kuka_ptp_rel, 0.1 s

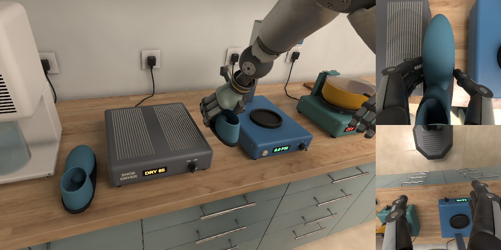R joints 133 8 -93 118 -70 39 116, 333 44 236, 0 0 -100, 0 100 0, 126, tips 0 -75 145, 23 74 147, 0 74 147, -23 74 147. L joints -28 134 18 115 -44 4 -129, 575 380 147, 42 6 -91, -4 -100 -8, 55, tips 0 40 145, 23 -38 147, 0 -33 147, -23 -39 147. Torso joints 743. Camera 48 692 525, 76 -31 -57, -32 -94 8

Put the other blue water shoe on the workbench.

R: PTP_REL {A1 -0.03, A2 -0.14, A3 -0.05, A4 -0.12, A5 0.00, A6 -0.03, A7 -0.01}
L: PTP_REL {A1 -3.38, A2 -0.74, A3 2.19, A4 1.12, A5 -0.72, A6 -3.31, A7 1.73}
L: GRIP(40.5)
